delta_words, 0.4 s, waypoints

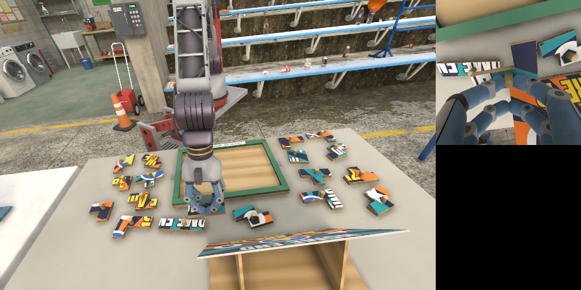R -66 432 313, -2 98 -21, 100 0 -10, 8, tips 18 -11 146, 18 13 146, -18 6 143, -18 -6 143. Base. Camera 1335, -5 61 79, 100 8 0

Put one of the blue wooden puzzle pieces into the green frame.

R right 131 up 1 away 91 tipaway 0 close 8t500510495i500484493m500492496r500508496 B500500500
